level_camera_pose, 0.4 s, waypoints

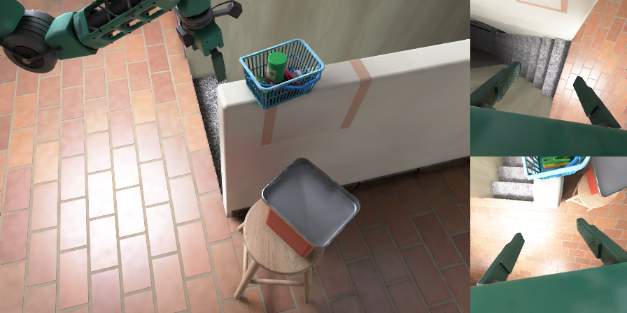R -59 572 613, 10 98 18, 54 10 -83, 102. L -32 533 1014, 26 95 -16, -95 21 -24, 104. Base. Camera 1596, 1 86 52, 100 -1 0
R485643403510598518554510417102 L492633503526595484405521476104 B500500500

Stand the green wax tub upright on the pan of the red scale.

R497643409518598501515499401066
